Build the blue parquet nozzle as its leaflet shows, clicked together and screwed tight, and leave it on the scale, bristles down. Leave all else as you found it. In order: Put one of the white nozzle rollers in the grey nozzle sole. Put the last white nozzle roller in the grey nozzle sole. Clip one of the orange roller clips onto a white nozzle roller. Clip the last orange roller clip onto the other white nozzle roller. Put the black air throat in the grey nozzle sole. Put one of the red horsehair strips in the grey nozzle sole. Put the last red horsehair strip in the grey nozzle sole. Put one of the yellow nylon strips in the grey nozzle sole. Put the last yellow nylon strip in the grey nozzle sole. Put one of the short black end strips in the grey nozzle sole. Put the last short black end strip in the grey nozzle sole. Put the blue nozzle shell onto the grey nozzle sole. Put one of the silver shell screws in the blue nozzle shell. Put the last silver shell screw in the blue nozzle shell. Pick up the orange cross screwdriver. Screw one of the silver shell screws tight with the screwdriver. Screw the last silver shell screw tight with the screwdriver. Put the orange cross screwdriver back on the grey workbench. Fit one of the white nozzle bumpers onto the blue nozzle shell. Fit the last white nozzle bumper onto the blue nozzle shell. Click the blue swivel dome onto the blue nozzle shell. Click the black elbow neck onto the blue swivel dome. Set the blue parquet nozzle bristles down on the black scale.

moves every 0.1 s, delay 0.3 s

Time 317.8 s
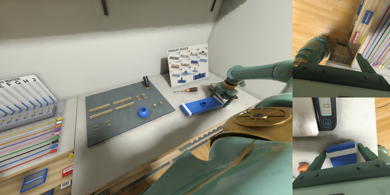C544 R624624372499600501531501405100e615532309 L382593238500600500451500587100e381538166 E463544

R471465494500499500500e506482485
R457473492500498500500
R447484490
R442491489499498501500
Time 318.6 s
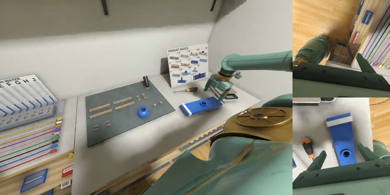C544 R598606366499600501534501406100e617521303 L382593238500600500451500587100e381538166 E463544

R441500489499498501500
R441500489499498500500
R441500489500497500500
R441500489
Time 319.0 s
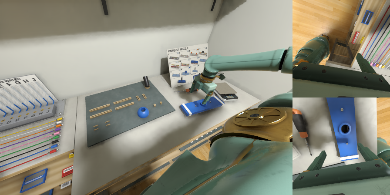C544 R572606361500600501537501407100e614526309 L382593238500600500451500587100e381538166 E463544

R441500489500498501500
R441500489500498500500e470549528
R440500489500498500500e463544528
R440500490501498500500
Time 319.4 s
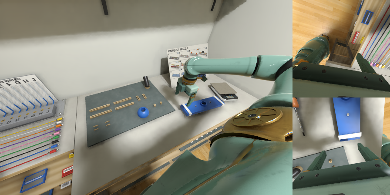C544 R548606356500600500540500408100e607542319 L382593238500600500451500587100e381538166 E463544

R441501489500498500500
R442501489500498500500
R445501489
R451503490500499501500
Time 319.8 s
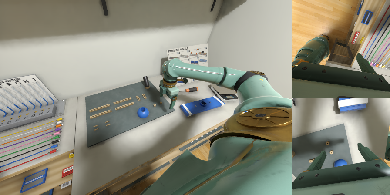C544 R522607351500600501543500410100e589559331 L382593238500600500451500587100e381538166 E463544

R459506492500499501500
R472511495
R484514497
R494512498
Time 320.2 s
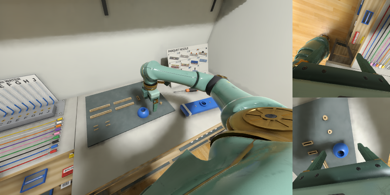C544 R503607347500600500544500410100e573564336 L382593238500600500451500587100e381538166 E463544

R499508499
R501504500
hold
hold
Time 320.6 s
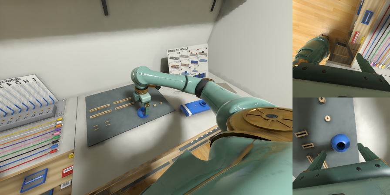C544 R494613345500600500544500410100e565569336 L382593238500600500451500587100e381538166 E463544

hold
hold
R500507500501499500496
R500516500
R500521500
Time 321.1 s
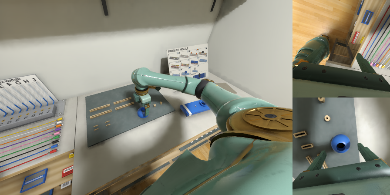C544 R494614345500600500545500410100e565569336 L382593238500600500451500587100e381538166 E463544

R500522500
R500521500
R500517499500500500500
R501510499
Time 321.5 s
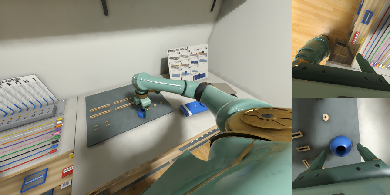C544 R494622345500600501545501411096e565574334 L382593238500600500451500587100e381538166 E463544

hold
hold
R500499500
R500499500500500500469
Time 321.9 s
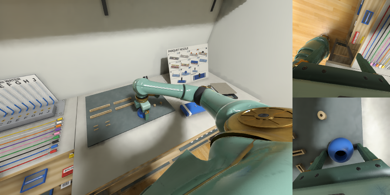C544 R494627345500600501545501411096e565576333 L382593238500600500451500587100e381538166 E463544

hold
hold
hold
hold
hold
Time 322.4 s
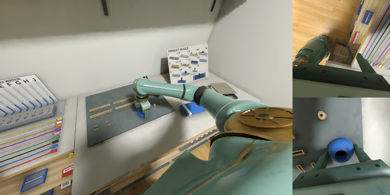C544 R494627345500600501545501411074e565576333 L382593238500600500451500587100e381538166 E463544

R501491500
R505481500
R517474502500501500500e516486503
R532472504500502500500e529482500
R546477506499502500500
R555483508499502499500
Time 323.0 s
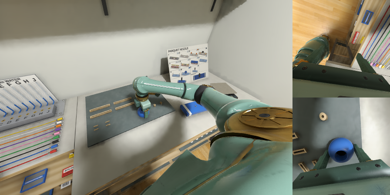C544 R495623345500600501545501411074e566574333 L382593238500600500451500587100e381538166 E463544

R560489509499502499500
R561493509499503500500
R561495508500503500500
R560496508500503499500
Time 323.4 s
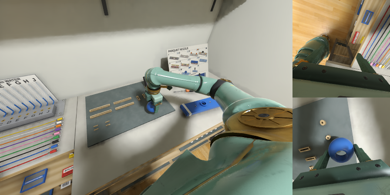C544 R512613348500600501543501410074e583565332 L382593238500600500451500587100e381538166 E463544

R560498508500503499500
R560499509500503500500
R561499509500503500500
R561498508499503500500
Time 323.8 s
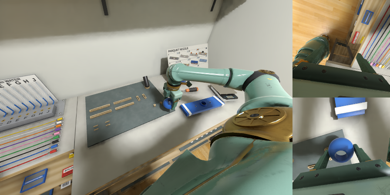C544 R537611352500600501539501408074e603549322 L382593238500600500451500587100e381538166 E463544

R559498508
R557499508500502500500
R553499507e506485484
R546499506500502499500
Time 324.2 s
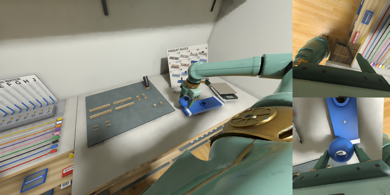C544 R566611357500600500535500406074e613524310 L382593238500600500451500587100e381538166 E463544

R537500505
R528501504500501500500
R517502502
R508504501
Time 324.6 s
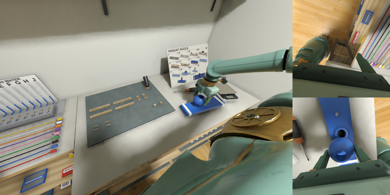C544 R585611360500600500533500405074e615520305 L382593238500600500451500587100e381538166 E463544

hold
hold
hold
hold
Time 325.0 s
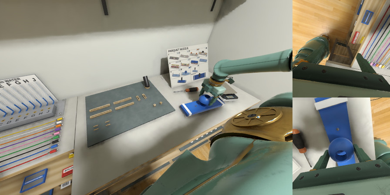C544 R593612362500600500532500405074e616519304 L382593238500600500451500587100e381538166 E463544

hold
R499502498
R499504497500499500500
R500505498
R500505499
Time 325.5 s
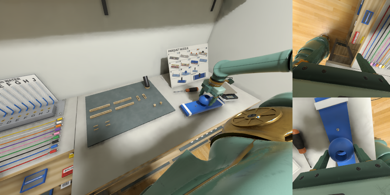C544 R593612362500600500532501405074e616519304 L382593238500600500451500587100e381538165 E463544

R500507499
R500509500
R500510500
R501510500
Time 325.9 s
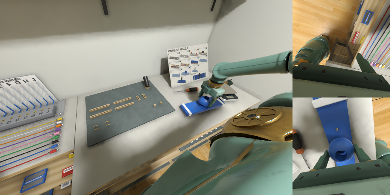C544 R593615361500600500533500405074e616520304 L382593238500600500451500587100e381538165 E463544

R501509500
R500508500
R500508499
R500511499
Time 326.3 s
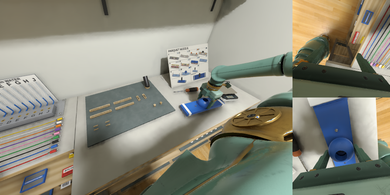C544 R593619361500600500533500405074e615523306 L382593238500600500451500587100e381538165 E463544

hold
hold
R500504499
R500499499
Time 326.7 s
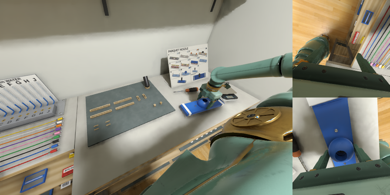C544 R593620362500600502532502405074e616523307 L382593238500600500451500587100e381539166 E463544

R500496499
R500495499
hold
hold
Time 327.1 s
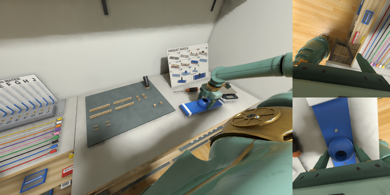C544 R593619361500600500533500405074e615522306 L382593238500600500451500587100e381538165 E463544

hold
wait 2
R500501500
R500502500
R500502500
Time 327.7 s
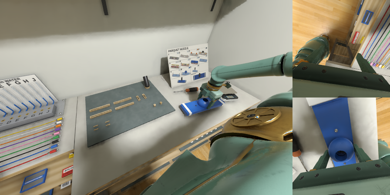C544 R593619361500600500533500405074e615522306 L382593238500600500451500587100e381538165 E463544

R500501499
hold
hold
hold
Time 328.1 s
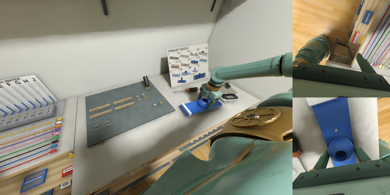C544 R593620361500600501532501405074e615523306 L382593238500600500451500587100e381538165 E463544

R500500500500500500514
hold
hold
hold
hold
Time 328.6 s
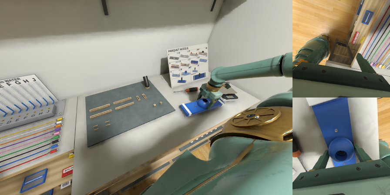C544 R593620361500600501532501405088e615523306 L382593238500600500451500587100e381538166 E463544

hold
R499489500500501500500
R495477502500504500500
R482471510501510501500
R466472518502515501500
R454479524503519502500
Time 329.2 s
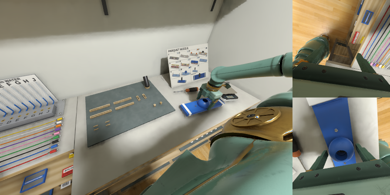C544 R592617361500600501531501405088e615520305 L382593238500600500451500587100e381538165 E463544

R449486527504522502500
R447491529504524503500
R447494529504526504500
R446498529504527505500
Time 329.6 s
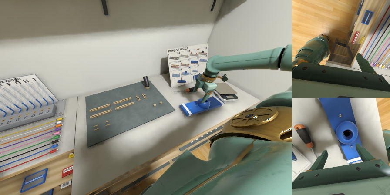C544 R580607368499600504512504401088e614522308 L382593238500600500451500587100e381538166 E463544

R446499530505528505500e469558528
R445499530505528505500e461547528
R444498529504528506500
R445500529504527506500
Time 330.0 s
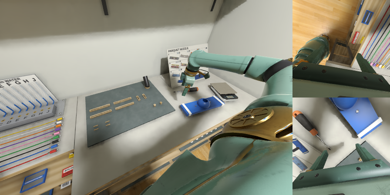C544 R555604381495599510470508405088e603549322 L382593238500600500451500587100e381538166 E463544

R446500529504526506500
R446499528503525506500
R448499528503523506500
R453499525503519505500
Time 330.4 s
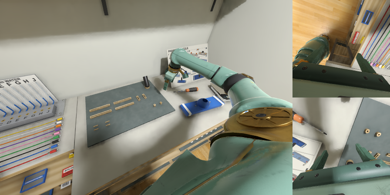C544 R531604393492598517434507425088e583562333 L382593238500600500451500587100e381538166 E463544

R459499522503514505500
R468501517503510504500
R476502513502507502500
R487504508502504501500
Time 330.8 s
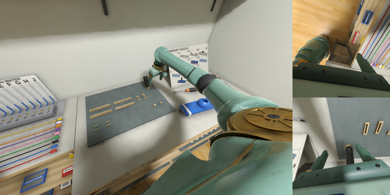C544 R510604403490597521414502449088e561564339 L382593238500600500451500587100e381538166 E463544

R496506503
hold
hold
R501499500500500500500
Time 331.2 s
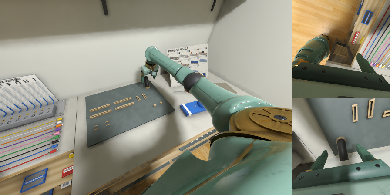C544 R502606408489597523410501457088e553564339 L382593238500600500451500587100e381538166 E463544

hold
hold
R498509505500499500474
R496518509
R496524510
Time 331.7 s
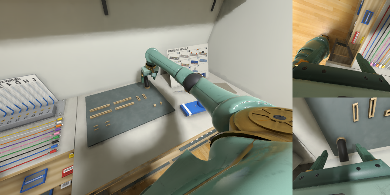C544 R502607408489597524410501457088e553564339 L382593238500600500451500587100e381538166 E463544

R497525508
R498524506
R499521504
R499513501
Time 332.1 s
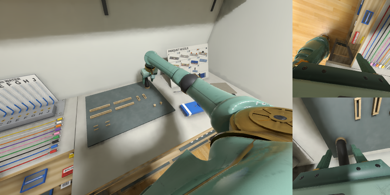C544 R500614411489597523410500456062e547565339 L382593238500600500451500587100e381538165 E463544

hold
hold
hold
R500499500500500501467
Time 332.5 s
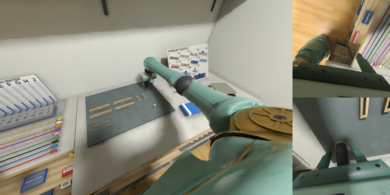C544 R500622412489597523410501456062e544566338 L382593238500600500451500587100e381538165 E463544

hold
hold
hold
hold
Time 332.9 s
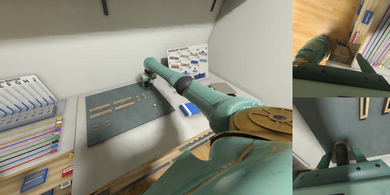C544 R500622412489597523410500456057e545567338 L382593238500600500451500587100e381538166 E463544

hold
R500491500
R502481499
R508470495
R518466489
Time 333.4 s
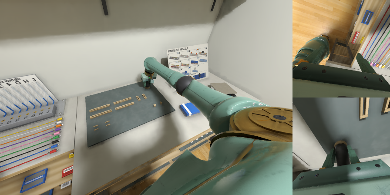C544 R500621412489597523410500456038e545566338 L382593238500600500451500587100e381538165 E463544

R532469482500501500500
R543475476499502500500
R550482472499502500500
R552488470499502500500
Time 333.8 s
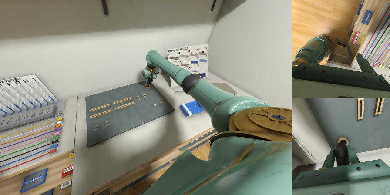C544 R505609410488596524410500456038e552565339 L382593238500600500451500587100e381538166 E463544

R552492469498502500500
R552494469498502500500
R553496470498502500500
R553498470499502500500
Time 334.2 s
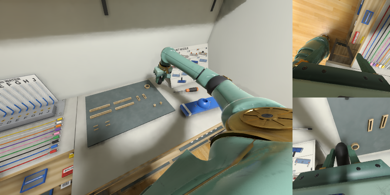C544 R528602397489596525409500459038e584562332 L382593238500600500451500587100e381538165 E463544

R553499469499502500500
R553499469499502500500e535429466
R553498469499502500500e523429465
R554498469499503500500e516439463
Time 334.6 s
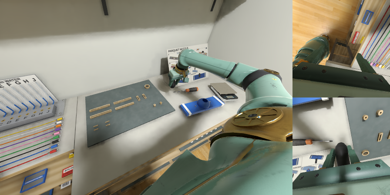C544 R550601385490596525407500462038e606543320 L382593238500600500451500587100e381538165 E463544

R553499470499503500500
R551499471
R546500474499502500500
R540500477
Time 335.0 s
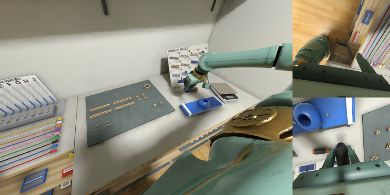C544 R572601373491596525406500466038e614518305 L382593238500600500451500587100e381538166 E463544

R532500482
R524500486500501500500
R515502492
R507504496
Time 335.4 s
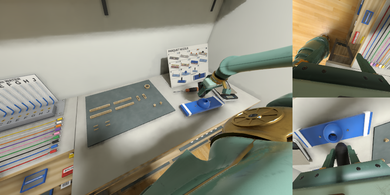C544 R589601364491596525406500467038e617509293 L382593238500600500451500587100e381538166 E463544

R502503499
hold
hold
hold
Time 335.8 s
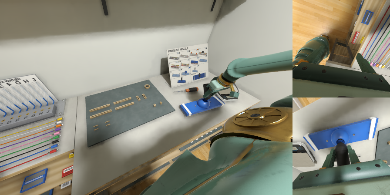C544 R593602362492596525405500468038e618508291 L382593238500600500451500587100e381538165 E463544

hold
R501502499500499500500
R501504499
R501505500501499501500
R500505500
R500507499
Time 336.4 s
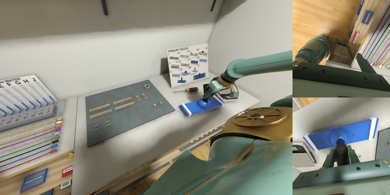C544 R593603361492597525406500467038e618509291 L382593238500600500451500587100e381538166 E463544

R500509499
R500510500
R500510500
R500509500
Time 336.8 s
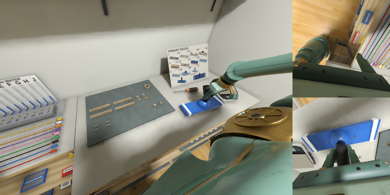C544 R593606361490596526406500467038e618510292 L382593238500600500451500587100e381538166 E463544

R500508500
R500509499
R500512500
R500512500
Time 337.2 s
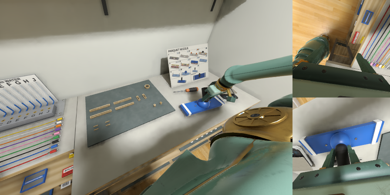C544 R593609362491596526406500467038e618512294 L382593238500600500451500587100e381538166 E463544

R500511500
R500506500
R500500500
R500498500e502502497
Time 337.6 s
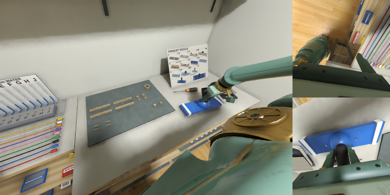C544 R593610362491596527406500467038e618512295 L382593238500600500451500587100e381539166 E463544

R500497500
hold
R500497500500500500500
R500498500
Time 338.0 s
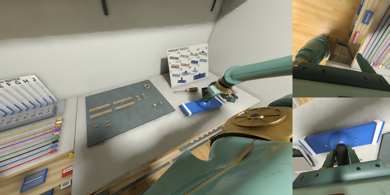C544 R593609361491596526406500467038e618512293 L382593238500600500451500587100e381538165 E463544

hold
hold
R500492499
R500484499
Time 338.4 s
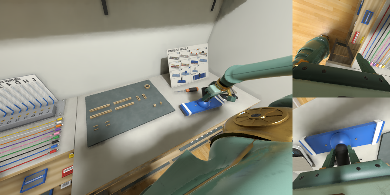C544 R593609361491596525406500467038e618512293 L382593238500600500451500587100e381538165 E463544

R500475500
R500470500
R500471500
R500476500
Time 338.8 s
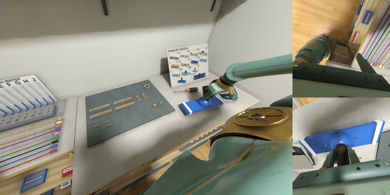C544 R593603361491596525406500467038e618509291 L382593238500600500451500587100e381538165 E463544

R500486500
hold
hold
hold
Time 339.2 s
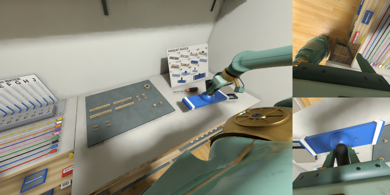C544 R593594361491596525406500466038e618506287 L382593238500600500451500587100e381538166 E463544

B500494496
B501483489
B502471481
R503501502 B502461474
B502453469
